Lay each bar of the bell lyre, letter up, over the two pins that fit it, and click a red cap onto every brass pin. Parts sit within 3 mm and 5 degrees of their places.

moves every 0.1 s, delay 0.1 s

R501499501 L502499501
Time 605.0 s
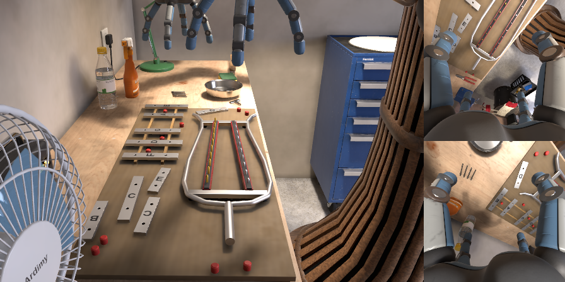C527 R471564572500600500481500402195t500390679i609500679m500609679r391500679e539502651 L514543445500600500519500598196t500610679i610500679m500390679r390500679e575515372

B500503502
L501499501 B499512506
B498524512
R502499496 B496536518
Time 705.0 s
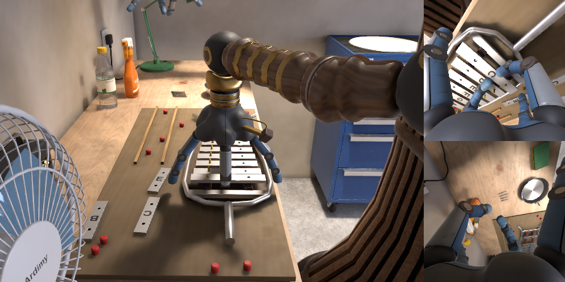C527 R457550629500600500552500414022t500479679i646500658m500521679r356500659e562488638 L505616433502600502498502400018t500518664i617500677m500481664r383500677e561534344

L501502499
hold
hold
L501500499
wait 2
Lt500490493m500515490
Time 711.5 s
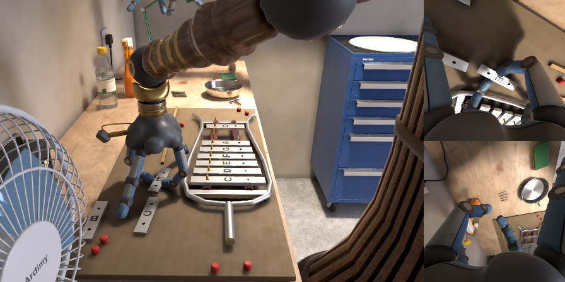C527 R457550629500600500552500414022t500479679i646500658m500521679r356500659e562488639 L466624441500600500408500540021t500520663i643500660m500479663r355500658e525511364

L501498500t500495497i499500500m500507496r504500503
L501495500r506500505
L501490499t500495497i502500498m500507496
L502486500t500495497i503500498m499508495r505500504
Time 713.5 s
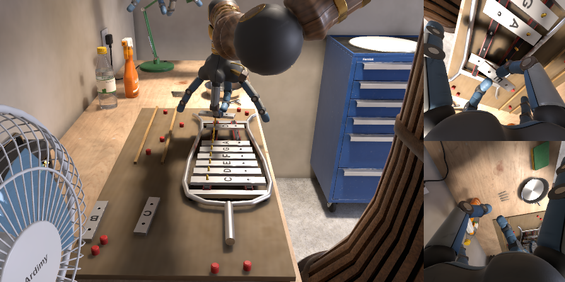C527 R457550629500600500552500414022t500479679i646500658m500521679r356500659e562488638 L508607510500600500479500402018t500518663i627500671m500481663r375500672e522535406

L515506521500484500500t500486489i496500502m499521484r502500501
L509507513501490501500
L505505506501495501500i496500502m499522483r503500502
L503502501501498500500t500485488m499523482r503500502
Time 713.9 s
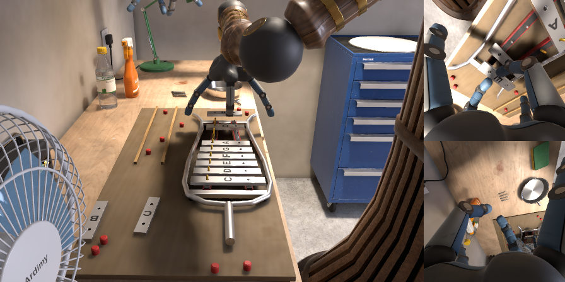C527 R457550629500600500552500414022t500479679i646500658m500521679r356500659e562488638 L513610517500600500497500400018t500518663i623500673m500481663r377500673e524540413

hold
L501499499t500484487i497500501m499524481r503500501
hold
L501500499501500501500t500483486i497500502m499525479r503500501
L500502497502500503500
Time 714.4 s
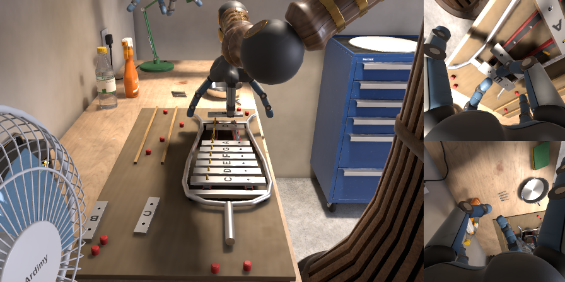C527 R457550629500600500552500414022t500479679i646500658m500521679r356500659e562488638 L513611517500600501498501400018t500518663i619500675m500481663r381500675e525540412

L500503496502500504500i497500501m499526478r502500501
L501503498
L502504499
L501505499t500482485i499500501r502500501
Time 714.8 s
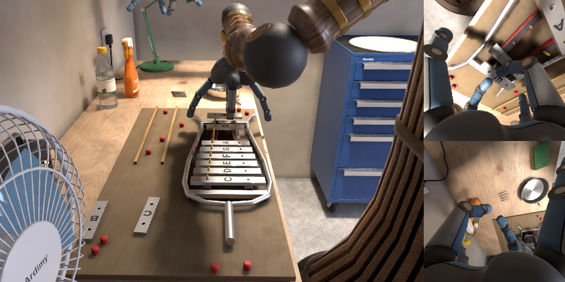C527 R457550629500600500552500414022t500479679i646500658m500521679r356500659e562488638 L513612516496600503498503400018t500518663i616500676m500481663r383500676e526541410

L501505499
L501505499
L501505499
L501505499
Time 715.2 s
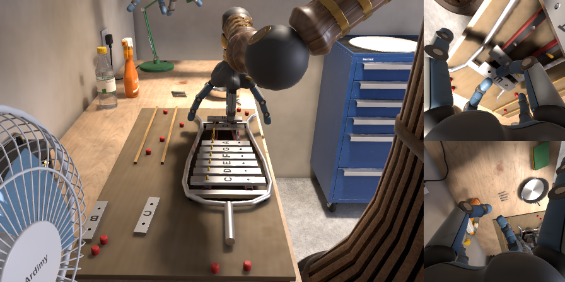C527 R457550629500600500552500414022t500479679i646500658m500521679r356500659e562488638 L513615516496600502498502400018t500518663i615500677m500481663r384500677e526542410

L501503499
L501501499
L501500499
hold
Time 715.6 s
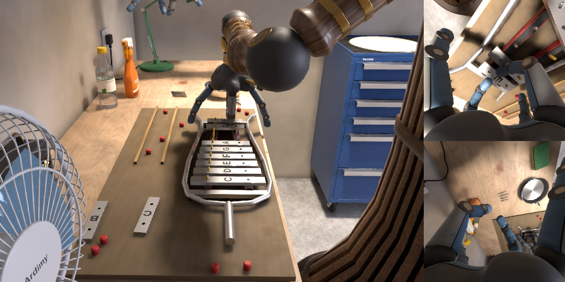C527 R457550629500600500552500414022t500479679i646500658m500521679r356500659e562488638 L513616516496600502498502400018t500518663i615500677m500481663r384500677e527543411

L501500500
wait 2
Lt500491493m499514490
Lt500501500m500501500
Lm500499500
L501500499t500502500m500498500
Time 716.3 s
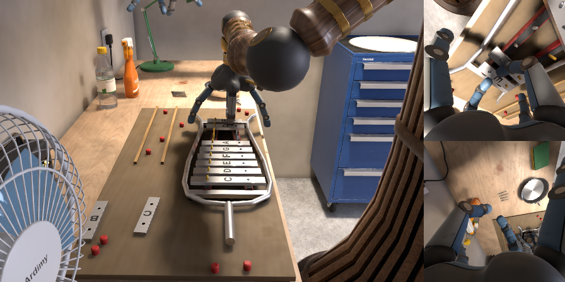C527 R457550629500600500552500414022t500479679i646500658m500521679r356500659e562488638 L513616516496600502498502400019t500519663i615500677m500481663r384500677e527543411

Lt500503500m500497500
Lt500504500m500496500
Lt500510501i513500493m500492500r487500494
Lt500510501i519500489m500494500r483500491
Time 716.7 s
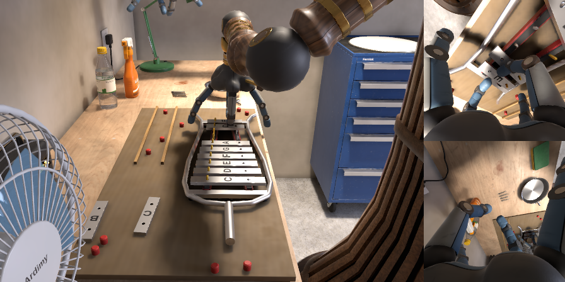C527 R457550629500600500552500414022t500479679i646500658m500521679r356500659e562488638 L513616517496600502498502400027t500523662i618500676m500476663r381500675e527543411

Lt500509501i523500486r483500490
Li517500488r484500489
L501499499i511500492r487500490
L501497499t500502502i506500495r491500493
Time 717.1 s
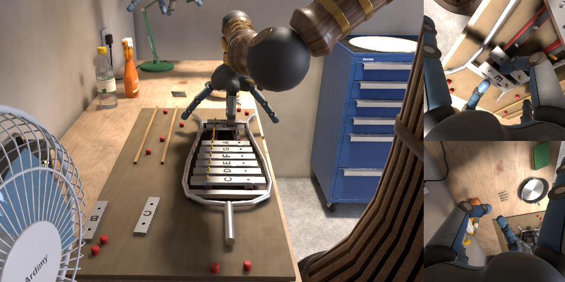C527 R457550629500600500552500414022t500479679i646500658m500521679r356500659e562488638 L513616516496600502498502400039t500530662i642500661m500472663r359500662e527543411

L501493499t500501502r495500496
L501489498t500498501
L498488492500498500500t500497500i501500499r499500499e495494496
L494491482500493500500t500497499
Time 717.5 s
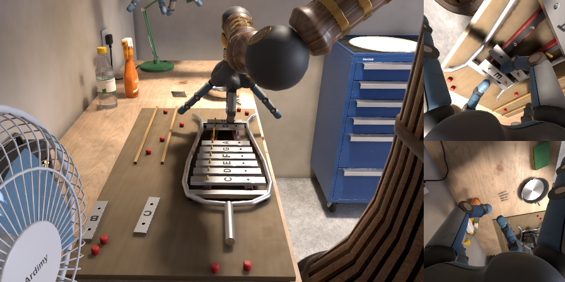C527 R457550629500600500552500414022t500479679i646500658m500521679r356500659e562488638 L512613515496600502499502400038t500530664i645500658m500472663r354500658e526541409

L489493472500489500500
L486494464500486499500r498500498
L484495459500485499500
L482497457499483499500e510501470
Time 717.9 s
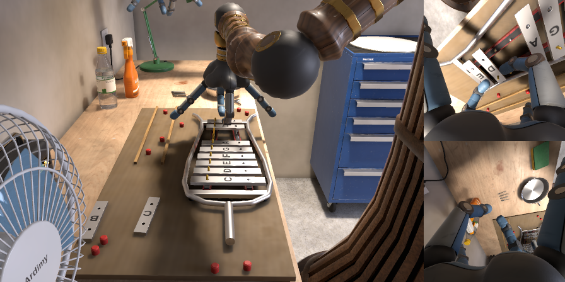C527 R457550629500600500552500414022t500479679i646500658m500521679r356500659e562488638 L506610501496600502519503402036t500528663i646500658m500472663r356500659e530543397

L482497455499482500500e511500471
L482497455499483500500e513501472
L482498455500483499500e514502474
L481499455500482499500
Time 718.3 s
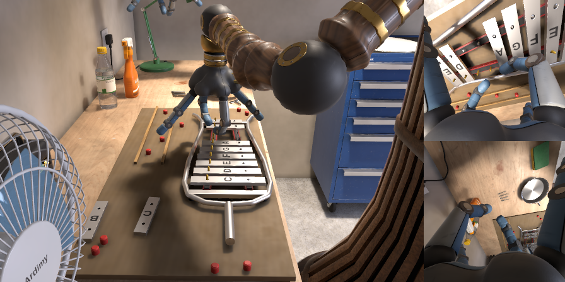C527 R457550629500600500552500414022t500479679i646500658m500521679r356500659e562488638 L497609482497600501544502410036t500528663i646500658m500472663r356500659e536544383

L481499455499482500500
L482499455499483500500
L482499455500483499500
L481499455500482499500e512499481
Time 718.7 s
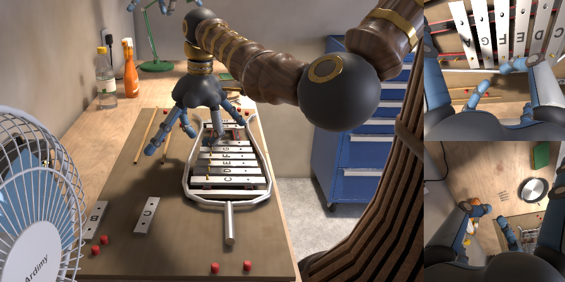C527 R457550629500600500552500414022t500479679i646500658m500521679r356500659e562488638 L488609462498600500566502425036t500528663i646500658m500472663r356500659e544546373

L481500455500482500500e510498483
L482500455499483500500e511499485
L482500455500483500500e511499487
L482500455500483500500
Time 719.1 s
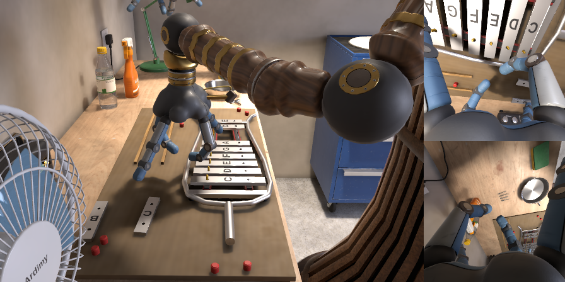C527 R457550629500600500552500414022t500479679i646500658m500521679r356500659e562488638 L479609443499600500584501446036t500528663i646500658m500472663r356500659e550545365

L482502455500483500500
L482502456500482500500
L483502458500483500500e504497493
L485502461500485500500e501496493
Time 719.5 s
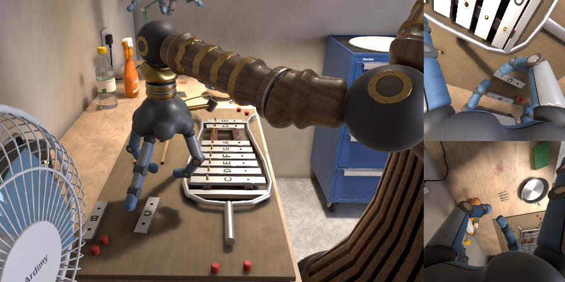C527 R457550629500600500552500414022t500479679i646500658m500521679r356500659e562488638 L471610424500600500595501470036t500528663i646500658m500472663r356500659e554545360

L487502467500488500500
L490503473500490500500
L493503480499492500500
L495504487499495501500
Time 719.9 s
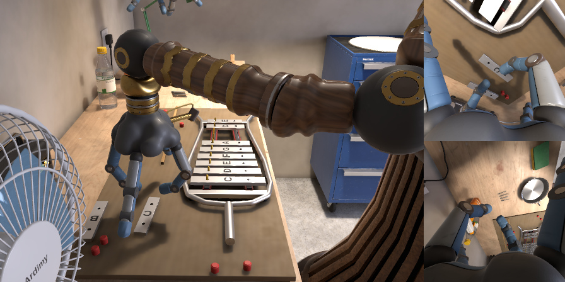C527 R457550629500600500552500414022t500479679i646500658m500521679r356500659e562488638 L465612413500600500599500486036t500528663i646500658m500472663r356500659e555545359

L498503493500498501500
L500501496500499500500
L501500499
hold
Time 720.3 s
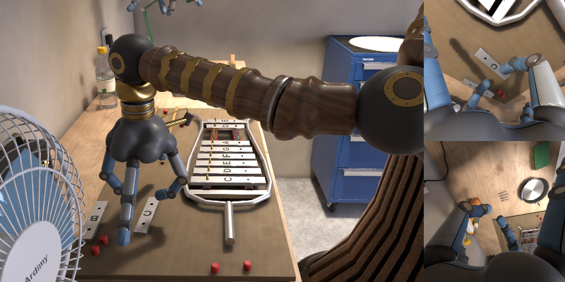C527 R457550629500600500552500414022t500479679i646500658m500521679r356500659e562488638 L465613411500600500599500488036t500528663i646500658m500472663r356500659e556545359

hold
hold
L501503499
L501507499
L502512500
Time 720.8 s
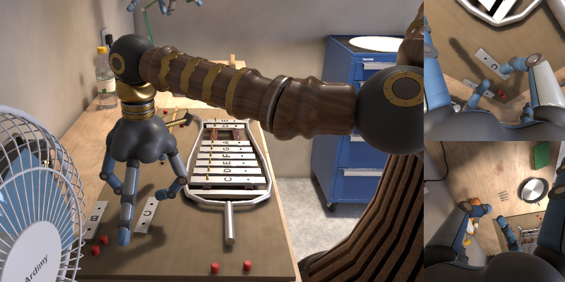C527 R457550629500600500552500414022t500479679i646500658m500521679r356500659e562488638 L465614411500600500599500488036t500528663i646500658m500472663r356500659e556546359

L502514500
L501515499
L500514498500500501500e499501503
L501511499
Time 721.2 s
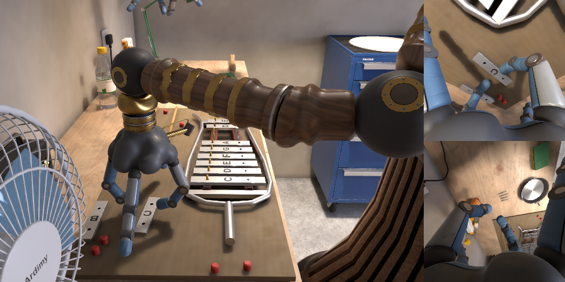C527 R457550629500600500552500414022t500479679i646500658m500521679r356500659e562488638 L465620411500600500599500488036t500528663i646500658m500472663r356500659e557548360

L502508499
L502505500
L501502499
L501501499
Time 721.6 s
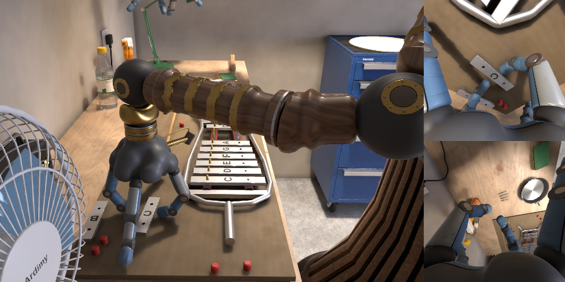C527 R457550629500600500552500414022t500479679i646500658m500521679r356500659e562488638 L465624411500600500599500488036t500528663i646500658m500472663r356500659e557548361

hold
hold
hold
L501499499t500495500m500505500r498500498
hold
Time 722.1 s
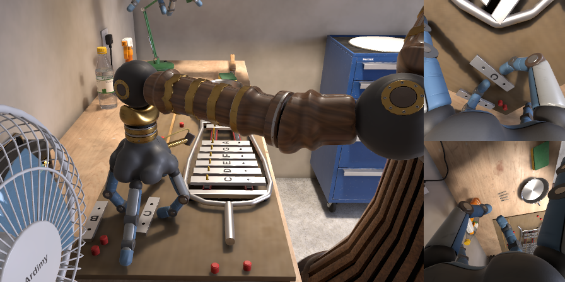C527 R457550629500600500552500414022t500479679i646500658m500521679r356500659e562488638 L465624411500600500599500488034t500527663i646500658m500473663r356500659e557548361

Lt500495500m500505500
Lt500495500m500506500
Lt500495500m500505500
Lt500495500m500506500
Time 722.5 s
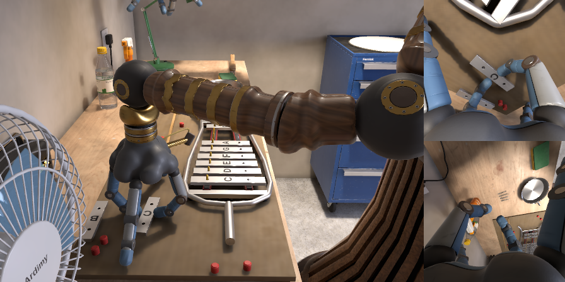C527 R457550629500600500552500414022t500479679i646500658m500521679r356500659e562488638 L465624411499600500599500488021t500520663i646500658m500480664r357500660e557548361

Lt500500499m500502499
Lt500497497i498500502m500506495r499500499
L501499499t500495497i495500504m500508495r501500500
L501497499m500506497
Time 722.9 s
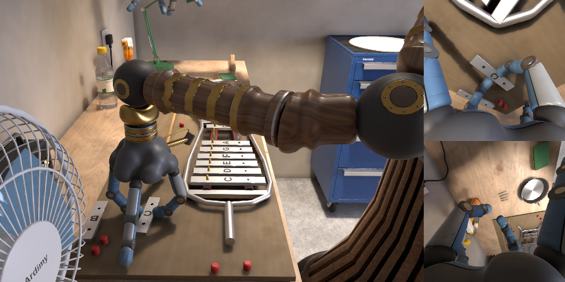C527 R457550629500600500552500414022t500479679i646500658m500521679r356500659e562488638 L465624411500600500599500488019t500519663i644500660m500481663r358500661e557548361

L501494499r500500499
L501489499t500495497i496500503m500508495r498500498
L503483503500502500500i496500503m500509494
L506478510500505500500t500494496i496500503m500510493r497500497
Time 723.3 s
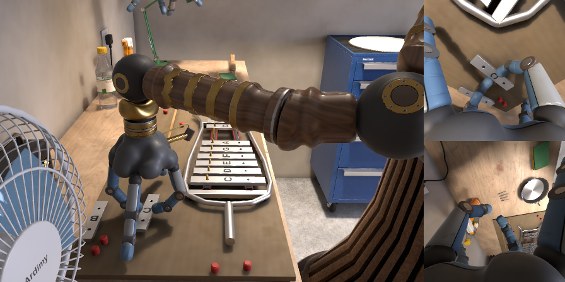C527 R457550629500600500552500414022t500479679i646500658m500521679r356500659e562488638 L465619412499600500599501487018t500519663i638500664m500481664r364500666e557547360

L512476521500510500500i496500503e492492498
L518478533500517500500t500493495m500511492r497500497e490492500
L523482543500522500500i497500502m500512492r496500497e488494505
L525486549500524499500t500492494i497500502m500513491r496500497e486496509
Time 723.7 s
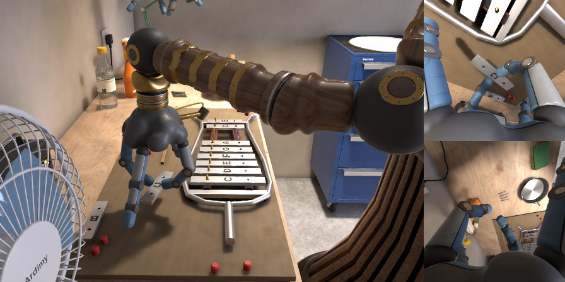C527 R457550629500600500552500414022t500479679i646500658m500521679r356500659e562488638 L472610425499600500593501464018t500519663i634500667m500481664r366500667e554545360

L526489551500525499500e483496512
L526492552500525499500t500491493i497500502m500514490r498500498e481496514
L527494552501525500500e480496516
L528496552501525500500t500490493i497500502m500516489r499500499
